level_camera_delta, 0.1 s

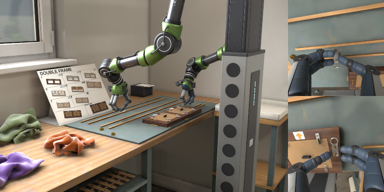R 249 465 1965, -4 100 -6, 58 7 81, 21, tips 0 -20 129, 12 18 130, -12 19 130. L -117 446 1733, 5 99 -10, 74 3 67, 6, tips 0 12 129, 12 -11 130, -12 -11 131. Base. Camera 508, 0 21 98, 100 0 0

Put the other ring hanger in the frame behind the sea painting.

R500500500500500500501t500499500i500500500m500500500 L531500491500566495494t500495497i500504498m500505498 B500500500
